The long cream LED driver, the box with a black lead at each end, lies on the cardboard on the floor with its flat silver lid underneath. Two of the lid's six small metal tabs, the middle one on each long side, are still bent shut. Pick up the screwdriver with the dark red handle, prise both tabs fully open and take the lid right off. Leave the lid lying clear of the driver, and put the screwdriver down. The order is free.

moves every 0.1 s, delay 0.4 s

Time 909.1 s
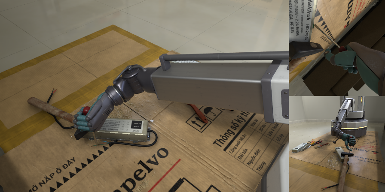C543 R442624363402518506500533406000t565558600i519531574m505529574r492526569l482529564e508593371

Rt506503494
Rt505503494
Rt504502495
Rt502500498
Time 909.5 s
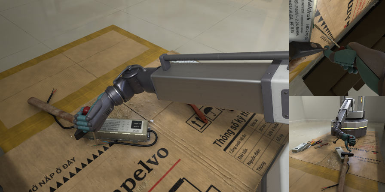C543 R442624363402518506500533406000t574560594i519531574m505529574r492526569l482529564e508593371

Rt506482506
Rt514481497
Rt508503489
Rt497522486
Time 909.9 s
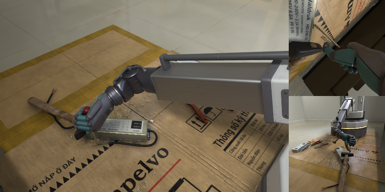C543 R442624363402518506500533406000t580563587i519531574m505529574r492526569l482529564e508593371

Rt490527488
Rt490519491
Rt490509497
Rt494503500
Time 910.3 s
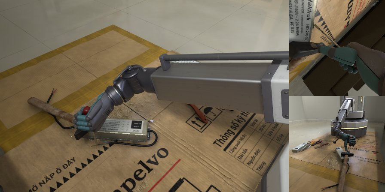C543 R442624363402518506500533406000t591554582i519531574m505529574r492526569l482529564e508593371

Rt497500500
Rt499498498i500501499
Rt501496497
Rt502496497i499501499
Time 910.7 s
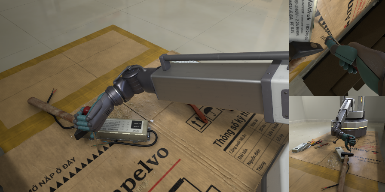C543 R442625363402518506500533406000t581576574i519531574m505529574r492526569l482529565e508593371

Rt500498497
Rt497501497i500499500
Rt493504499
Rt493505499i501499501
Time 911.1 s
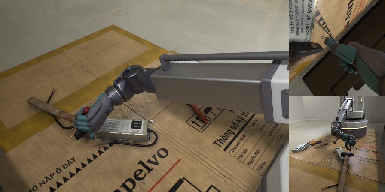C543 R442625363402518506500533406000t580572573i519532573m505529574r492526569l482529565e508593371

hold
Rl500501499
hold
R500497500i499501501l499502499
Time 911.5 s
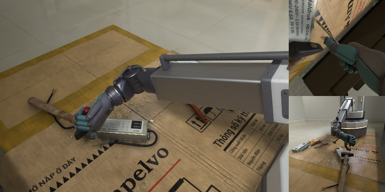C543 R442625363402518506500533406000t578572572i519531573m505529574r492526569l482529565e508593371

R500494500
R500492500i499501500
R500492500
R500492500
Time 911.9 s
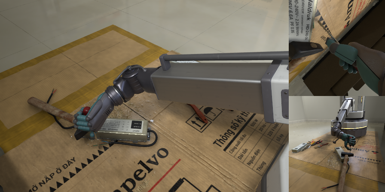C543 R442624363402518506500533406000t576574572i519531574m505529574r492526569l482529565e508592371

R500492500
R500494500
hold
hold
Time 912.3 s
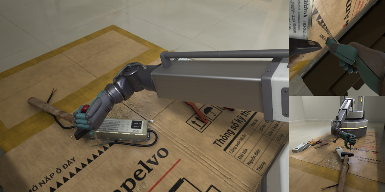C543 R442621363402518506500533406000t575574572i518532574m505529574r492526569l481530565e509590371

hold
hold
hold
hold
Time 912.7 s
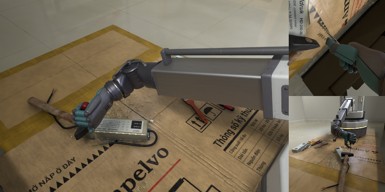C543 R442620363402518506500533406000t575574572i518532574m505529574r492526569l481530565e509588371

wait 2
Rt488513493i501498499l497496499
Rt465515492i502498499l498495498
Rt464513492i503497498l498494497
Rl497496494
Ri500499499l498499492
Ri498501500r499500499l499501496
Ri496503502r499500498l502504499
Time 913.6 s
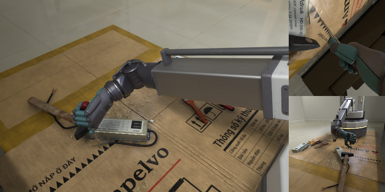C543 R442620363402518506500533406000t561585568i520531573m505529574r492526569l479527567e509588371

hold
Rt491502496i500501501r500500499l502502497
Rt492502496i502499500r501500498l502502495
Ri503499499r501500497l503501494
